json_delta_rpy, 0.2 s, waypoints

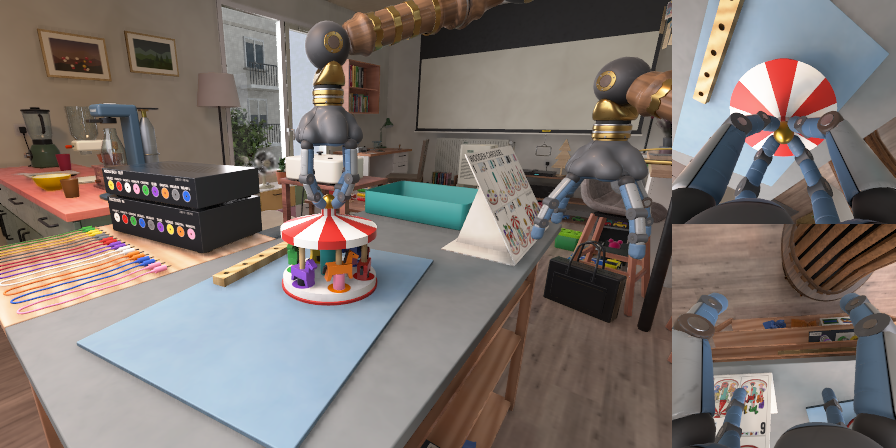R 408 11 130, 0 0 -100, 0 100 0, 195, tips 0 -110 179, 109 0 179, 0 109 179, -109 0 179. L 447 542 195, 0 0 -100, 72 -70 0, 24, tips 0 21 179, 22 0 179, 0 -22 179, -21 -1 178. Base. Camera -259 548 346, 96 -3 -28, -3 -100 0

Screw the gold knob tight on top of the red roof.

{"right": {"position": {"x": 0.0, "y": -0.1, "z": 0.0}}, "left": {"position": {"x": 0.1, "y": 0.0, "z": -0.1}, "rotation": {"roll": -0.1, "pitch": 0.0, "yaw": -24.9}, "grip": 0.05, "thumb": {"thumb_x": 0.0, "thumb_y": -12.6, "thumb_z": -6.7}, "index": {"index_x": -17.9, "index_y": 0.2, "index_z": -9.8}, "middle": {"middle_x": 0.9, "middle_y": 17.2, "middle_z": -9.9}, "ring": {"ring_x": 16.9, "ring_y": 1.3, "ring_z": -8.9}}, "base": {"forward": 0.0, "left": -0.1, "turn_left": 0.0}}
